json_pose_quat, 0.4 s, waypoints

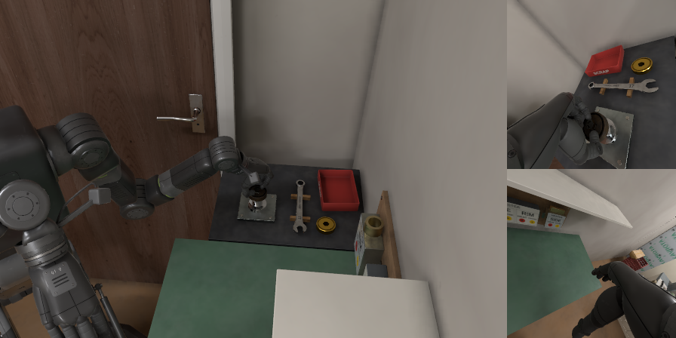R 428 82 378, 0 0 -100, 100 0 0, 96, tips 15 -12 123, 21 106 124, 4 106 125, -13 107 122, -28 104 102. L 91 643 73, 0 0 -100, 9 -100 0, 13, tips 18 -26 107, 18 -65 107, 6 -44 65, -10 -42 58, -22 -41 52. Base. Camera 884 71 1059, -60 42 -68, 57 82 0
{"right": {"position": [0.428, 0.082, 0.378], "rotation": [0.000, 0.707, 0.707, -0.002], "gripper": 0.096, "thumb": [0.015, -0.012, 0.123], "index": [0.021, 0.106, 0.124], "middle": [0.004, 0.106, 0.125], "ring": [-0.013, 0.107, 0.122], "little": [-0.028, 0.104, 0.102]}, "left": {"position": [0.091, 0.643, 0.073], "rotation": [0.002, 0.999, 0.047, -0.001], "gripper": 0.013, "thumb": [0.018, -0.026, 0.107], "index": [0.018, -0.065, 0.107], "middle": [0.006, -0.044, 0.065], "ring": [-0.010, -0.042, 0.058], "little": [-0.022, -0.041, 0.052]}, "base": [0.000, 0.000, 0.000]}

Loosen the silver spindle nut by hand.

{"right": {"rotation": [0.000, 0.707, 0.707, -0.001]}, "left": {"position": [0.091, 0.644, 0.073], "rotation": [0.000, 0.916, -0.401, 0.002], "gripper": 0.014, "thumb": [0.017, -0.025, 0.107], "index": [0.017, -0.067, 0.107], "middle": [0.006, -0.044, 0.073], "ring": [-0.010, -0.041, 0.064], "little": [-0.022, -0.039, 0.056]}, "base": [0.000, 0.000, 0.001]}
